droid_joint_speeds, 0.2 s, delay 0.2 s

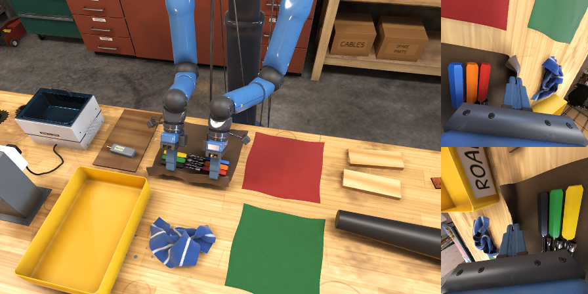R joints -9 12 107 -8 -84 -78, 610 -166 939, 57 -5 -82, -81 8 -58, 2. L joints -28 21 93 -13 -82 -69, 624 -15 939, 57 -5 -82, 82 -7 57, 2. Torso joints 686. Camera 1181 131 1799, -61 -13 -78, -16 99 -4

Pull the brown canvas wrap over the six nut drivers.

[-0.02, -0.11, -0.06, -0.09, 0.46, 0.05, 1.00, 0.00, -0.11, -0.04, -0.11, 0.43, 0.07, 1.00, 0.000]
